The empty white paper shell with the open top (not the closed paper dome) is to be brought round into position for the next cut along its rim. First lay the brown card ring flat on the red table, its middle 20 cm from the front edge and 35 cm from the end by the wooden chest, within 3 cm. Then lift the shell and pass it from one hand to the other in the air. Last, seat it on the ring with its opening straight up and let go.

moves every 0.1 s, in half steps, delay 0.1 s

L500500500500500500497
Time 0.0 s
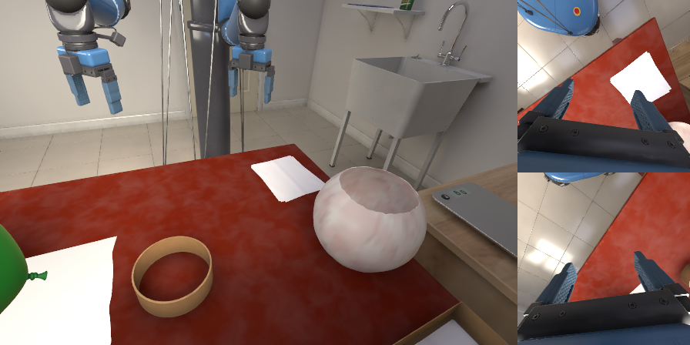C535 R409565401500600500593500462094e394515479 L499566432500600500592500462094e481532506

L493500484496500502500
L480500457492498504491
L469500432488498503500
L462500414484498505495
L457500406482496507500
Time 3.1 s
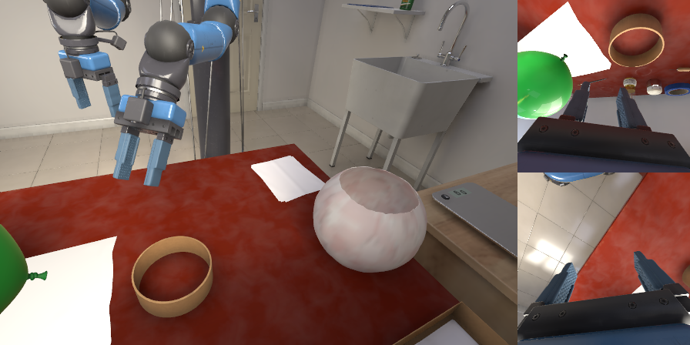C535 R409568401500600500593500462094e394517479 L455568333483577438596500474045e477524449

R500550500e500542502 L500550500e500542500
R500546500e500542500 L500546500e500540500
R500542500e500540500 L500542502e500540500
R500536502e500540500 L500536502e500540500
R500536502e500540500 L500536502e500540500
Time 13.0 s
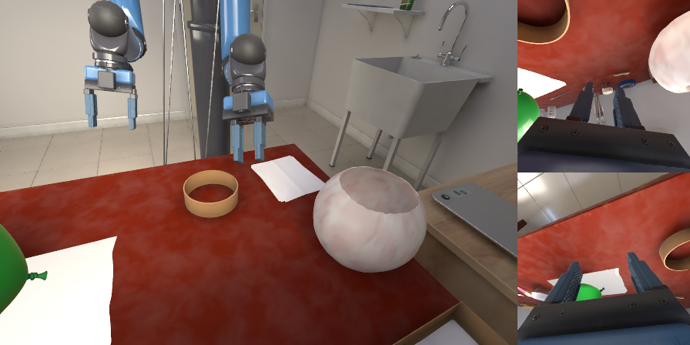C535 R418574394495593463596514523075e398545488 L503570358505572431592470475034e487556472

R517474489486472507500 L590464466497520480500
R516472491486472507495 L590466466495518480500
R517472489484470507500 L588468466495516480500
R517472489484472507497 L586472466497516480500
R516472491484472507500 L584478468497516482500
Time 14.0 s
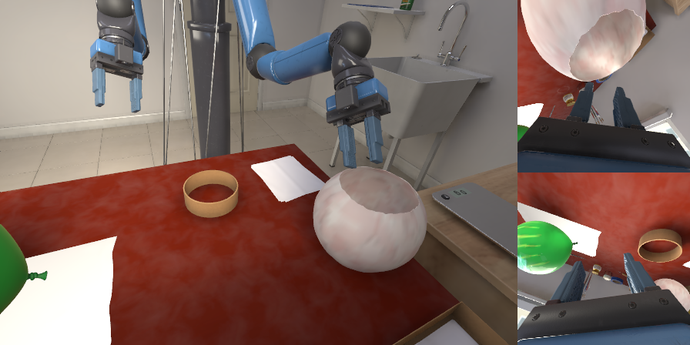C535 R428559388510578438567541562064e398548493 L551559340505566425565441452034e509543450

R512480493488480505500 L555508479498508490500
R508486496492486504500 L541504486498506494500
L520500495500502496500
R500498500 L504498498
hold
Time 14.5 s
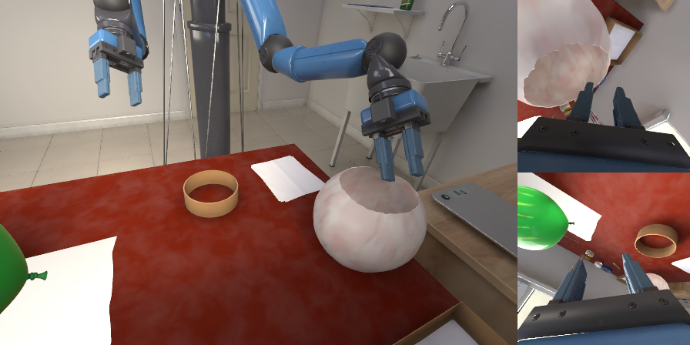C535 R431554387518572433554550568060e398548493 L564560335505565424556435449034e517537444

hold
hold
L508516490500500500496
L519534481500500500493
L525538477
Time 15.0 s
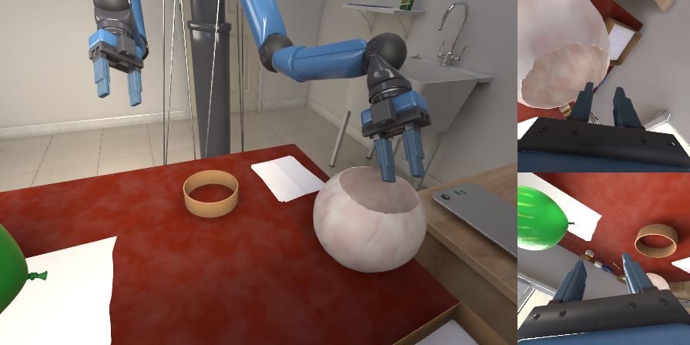C535 R430554387518572433554549568060e398548493 L564562334505565424556435448034e517536444

L525538475
L521536477500500500496
L519530483
L512516491
hold
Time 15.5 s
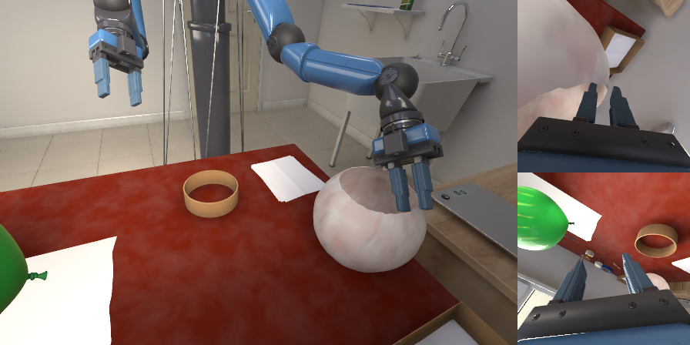C535 R431554386518572433554549568060e398548493 L570572327504565424556435448024e522529438

hold
L498498500498500500482
hold
hold
hold
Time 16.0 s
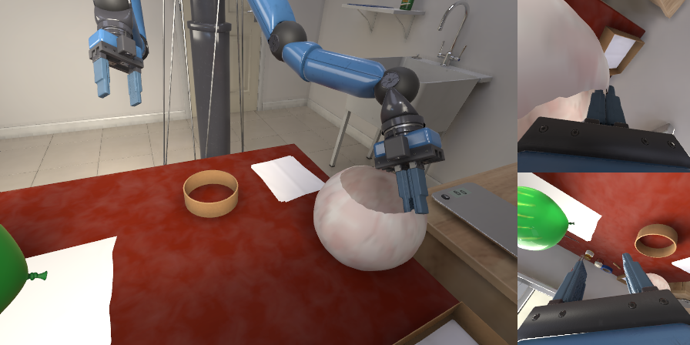C535 R430554387518572433554549568060e398548493 L571573327505564423556435449005e523528437

hold
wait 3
L500498502
hold
hold
L500498500
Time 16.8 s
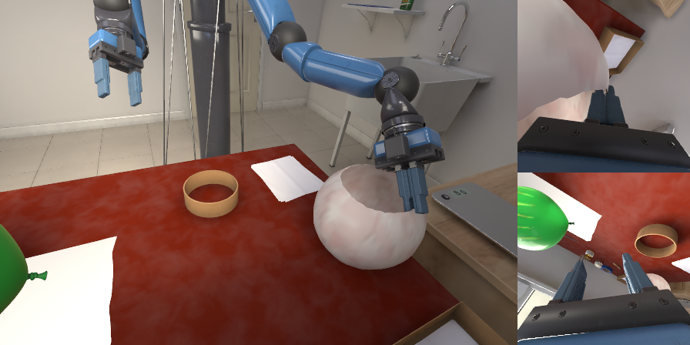C535 R430554386518572433554549568060e398548493 L571573327505564423556435449005e523528437

hold
L498494502
L490476504
L478454507
L463440512
L449436518500502500500
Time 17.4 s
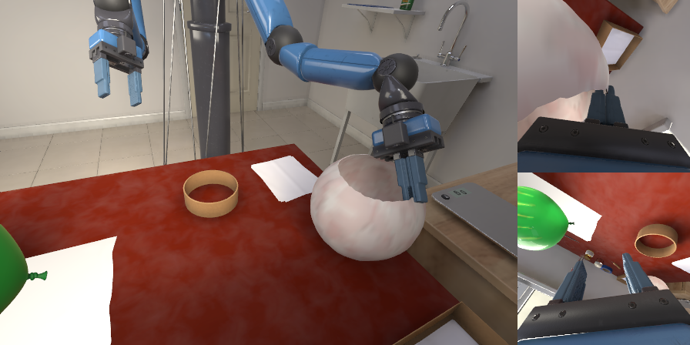C535 R431554386518572433554549568060e398548493 L569568328505564423556435449005e521531439

L433446523500506500500
L421462526500508500500
L411480528500510500500
L406490529498510500500
L402496529498512500500
